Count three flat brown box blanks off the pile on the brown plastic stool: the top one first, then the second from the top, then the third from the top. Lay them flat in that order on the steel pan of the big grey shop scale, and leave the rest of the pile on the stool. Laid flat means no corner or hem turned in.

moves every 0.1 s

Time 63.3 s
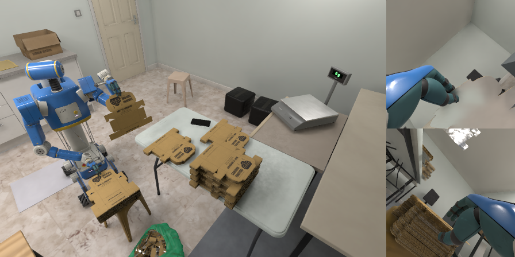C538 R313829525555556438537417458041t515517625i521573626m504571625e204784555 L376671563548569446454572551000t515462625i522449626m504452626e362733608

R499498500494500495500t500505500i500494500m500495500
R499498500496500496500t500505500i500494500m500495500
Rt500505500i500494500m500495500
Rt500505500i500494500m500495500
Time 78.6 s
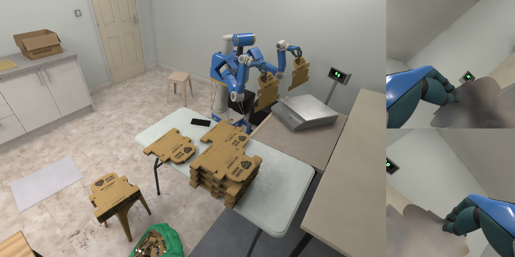C538 R648672645547570446545428447000t515537625i522548625m503549626e603734666 L750671733547569445455572553000t515462625i522449626m504452626e737733779

B538528499
B533525499
B528521499
B524518500
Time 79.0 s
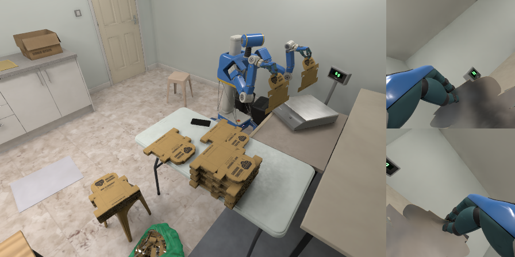C538 R666672641546570445545428447000t515537625i522548625m503549626e622734662 L769671729547569445455572553000t515462625i522449626m504452626e755733774

B519514500
B513510500
B507505500
hold
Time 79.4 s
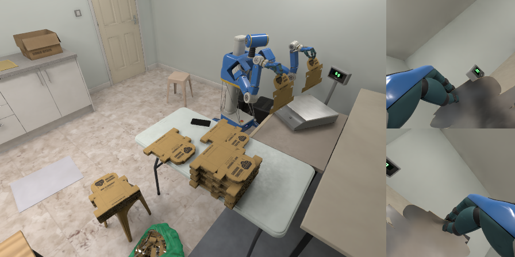C538 R674672640546570445545428447000t515537625i522548625m503549626e629734660 L776671727547569445455572553000t515462625i522449626m504452626e763733772

hold
hold
hold
hold
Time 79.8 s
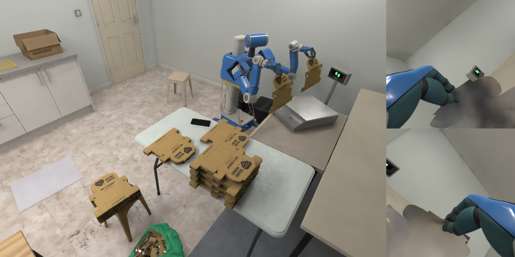C538 R673672639547570445545428447000t515537625i522548625m503549626e629734660 L775671727547569445455572553000t515462625i522449626m504452626e763733772

hold
hold
hold
hold
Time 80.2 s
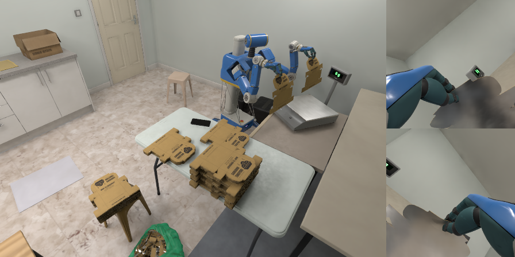C538 R673672639547570445545428447000t515537625i522548625m503549626e629734660 L776671727547569445455572553000t515462625i522449626m504452626e763733772

hold
hold
hold
hold
